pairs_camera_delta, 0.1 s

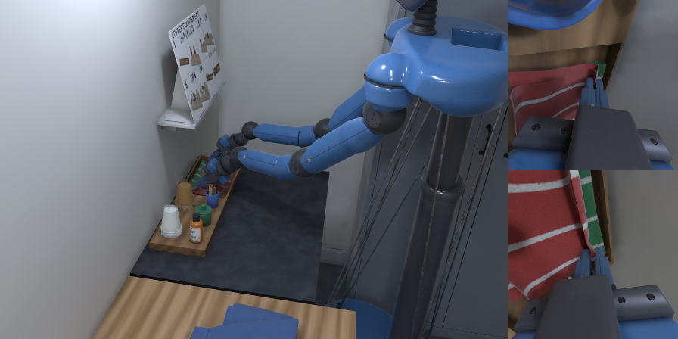R -177 -41 2224, -74 52 43, -65 -71 -26, 10. L -212 57 2049, -72 47 51, -65 -71 -26, 2. Base. Camera 1101, 4 -87 -49

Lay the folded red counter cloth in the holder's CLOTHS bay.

R: position x=+0 y=+0 z=-1 grip=+11 | L: position x=+0 y=+0 z=-1 rotation rx=+0.1 ry=+0.0 rz=-0.1 grip=+20 | base forward=+0 left=+0 turn_left=+0.0
